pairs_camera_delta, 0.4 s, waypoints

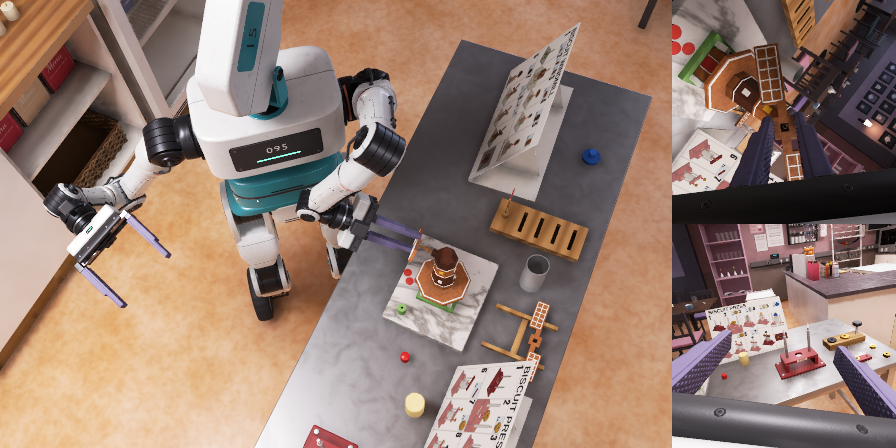R -408 113 1479, 74 64 -22, -66 75 -4, 128. L 179 41 1654, 91 33 24, 40 -84 -37, 26. Base. Camera 1725, -7 -46 -88

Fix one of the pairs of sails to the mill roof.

R: position x=+0 y=+0 z=+0 | L: position x=+2 y=+0 z=+0 rotation rx=+0.3 ry=+0.0 rz=-0.8 grip=-2 | base forward=+0 left=+0 turn_left=+0.0
